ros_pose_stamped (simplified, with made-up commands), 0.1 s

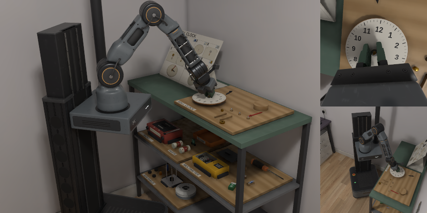R 448 303 63, 20 55 -81, 94 -34 0, 18. Base. Camera 793 -1488 765, -30 87 -39, 95 31 -4
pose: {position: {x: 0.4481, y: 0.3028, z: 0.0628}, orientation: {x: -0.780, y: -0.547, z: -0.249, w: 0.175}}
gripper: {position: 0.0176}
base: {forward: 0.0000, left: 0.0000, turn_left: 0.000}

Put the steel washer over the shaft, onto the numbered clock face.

pose: {position: {x: 0.4481, y: 0.3028, z: 0.0629}, orientation: {x: -0.780, y: -0.547, z: -0.249, w: 0.175}}
gripper: {position: 0.0336}
base: {forward: 0.0002, left: 0.0000, turn_left: 0.000}
